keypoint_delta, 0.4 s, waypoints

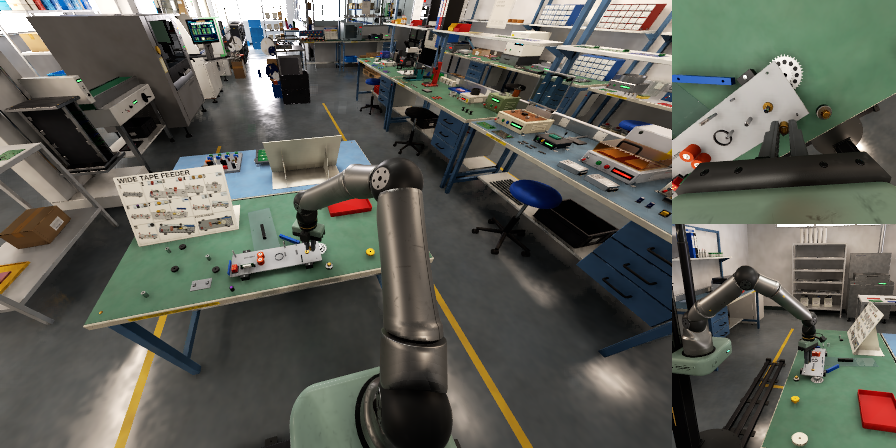R -100 680 571, 0 100 0, 96 0 -30, 13. Base. Camera 1565, 0 70 72, 100 0 0

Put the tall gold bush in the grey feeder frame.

R438510512512499498488499505
